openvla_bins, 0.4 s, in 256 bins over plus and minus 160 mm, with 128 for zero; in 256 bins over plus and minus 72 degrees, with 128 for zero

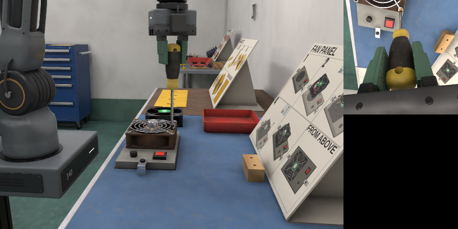R 1 -127 715, 0 97 23, 95 -7 32, 31. Base. Camera 288, 1 -97 -25

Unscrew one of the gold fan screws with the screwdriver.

128 126 127 128 131 129 59 128 128 128
